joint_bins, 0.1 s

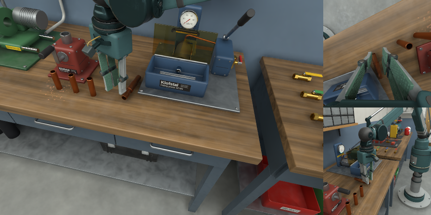R joints -26 50 114 0 90 95, 980 461 75, 0 0 -100, 94 35 0, 36. Torso joints 168. Camera 471 652 528, 54 -43 -72, -55 -83 7

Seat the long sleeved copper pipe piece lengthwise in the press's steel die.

131 128 128 128 128 112 65 128
